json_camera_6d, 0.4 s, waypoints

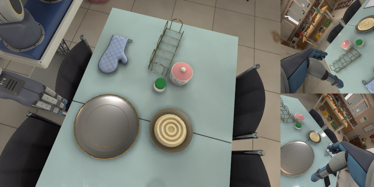R -241 12 426, -5 36 93, 97 25 -5, 81, tips 13 -10 103, 18 89 104, 3 90 105, -11 90 102. L -13 -397 594, -5 36 93, -97 -25 5, 81, tips 13 10 103, 18 -89 104, 3 -89 105, -11 -90 102. Camera 807, 5 -36 -93
{"right": {"position": [-0.241, 0.012, 0.426], "rotation": [0.252, -0.900, 0.355, 0.967, 0.251, -0.048], "gripper": 0.081, "thumb": [0.013, -0.010, 0.103], "index": [0.018, 0.089, 0.104], "middle": [0.003, 0.090, 0.105], "ring": [-0.011, 0.090, 0.102]}, "left": {"position": [-0.013, -0.397, 0.594], "rotation": [-0.252, 0.900, -0.355, -0.967, -0.251, 0.048], "gripper": 0.081, "thumb": [0.013, 0.010, 0.103], "index": [0.018, -0.089, 0.104], "middle": [0.003, -0.089, 0.105], "ring": [-0.011, -0.090, 0.102]}}

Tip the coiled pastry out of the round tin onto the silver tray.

{"right": {"position": [-0.230, 0.022, 0.426], "rotation": [0.228, -0.913, 0.339, 0.974, 0.220, -0.061], "gripper": 0.063, "thumb": [0.013, 0.002, 0.104], "index": [0.018, 0.075, 0.105], "middle": [0.003, 0.078, 0.105], "ring": [-0.011, 0.078, 0.102]}, "left": {"position": [-0.012, -0.397, 0.594], "rotation": [-0.252, 0.900, -0.355, -0.967, -0.251, 0.048], "gripper": 0.081, "thumb": [0.013, 0.010, 0.103], "index": [0.018, -0.089, 0.104], "middle": [0.003, -0.089, 0.105], "ring": [-0.011, -0.090, 0.102]}}
